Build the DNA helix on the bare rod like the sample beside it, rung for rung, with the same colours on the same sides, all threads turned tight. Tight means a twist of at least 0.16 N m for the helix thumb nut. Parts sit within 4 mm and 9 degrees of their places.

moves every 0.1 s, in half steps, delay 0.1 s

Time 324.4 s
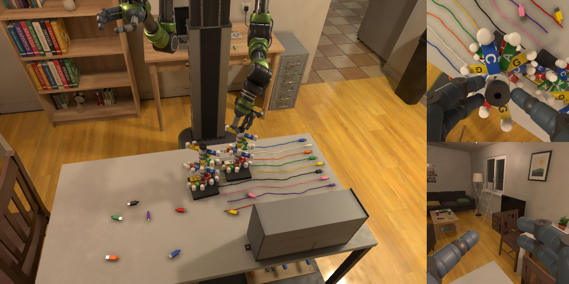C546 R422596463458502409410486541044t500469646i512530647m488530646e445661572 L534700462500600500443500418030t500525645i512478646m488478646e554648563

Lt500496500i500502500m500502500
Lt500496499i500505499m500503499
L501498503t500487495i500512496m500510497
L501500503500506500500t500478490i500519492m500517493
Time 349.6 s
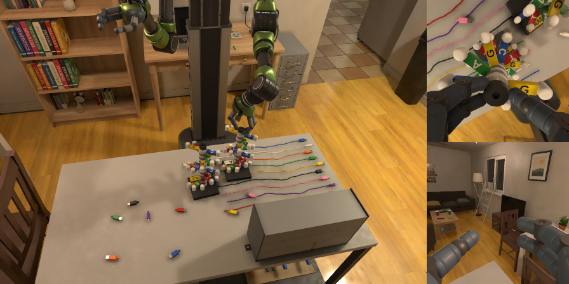C546 R422597463458503409410486541044t500469646i512530647m488530646e445661572 L533700462501600500407501537024t500521644i512481646m488479646e555627541

L502498504499380502500t500503500
L502496501497374501500t500501500
L502496501497372501500
L500498500499372502500t500501500i500498500m500499500
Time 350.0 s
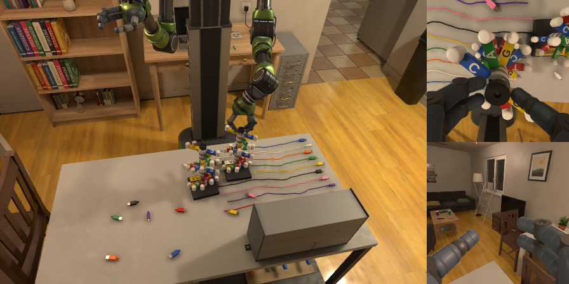C546 R423596463458502409410486541044t500469646i512530647m488530646e445661572 L533700462501600500406501465029t500524645i512478646m488477646e556642554

L502498501499374502500t500501501i500497500m500498500
L500498500499394502500t500497501i500503500m500504500
L502498501497434501500
Lt500496500
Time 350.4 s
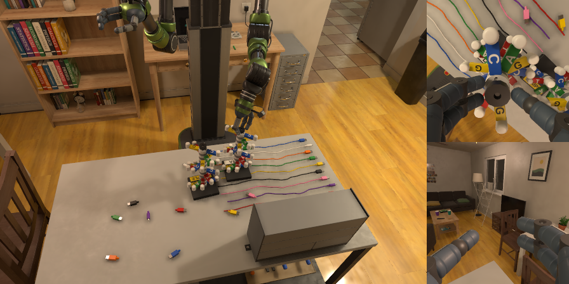C546 R422596463458502409410486541044t500469646i512530647m488530646e445661572 L533700461500600500446500416026t500522645i512479646m488479646e554647562

Lt500494498i500504499m500504499
L501498503500498500500t500487495i500509497m500510497
Lt500483493i500512496m500513496
L501498503500518500500t500485494i500510497m500511496
